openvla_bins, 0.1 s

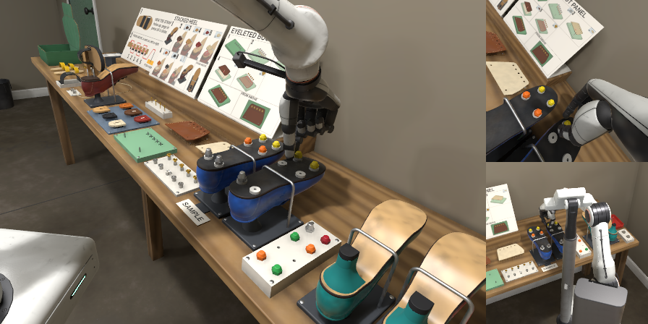R 118 -32 745, -6 88 47, 47 -39 79, 6, tips 21 46 177, 22 86 178, 9 62 105, -14 57 94, -30 56 84. Base. Camera 458, 6 -88 -48

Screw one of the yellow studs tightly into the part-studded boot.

137 131 124 128 128 128 10 128 128 128 128 128 128 128 128 128 128 128 128 128 128 128 128 128 128
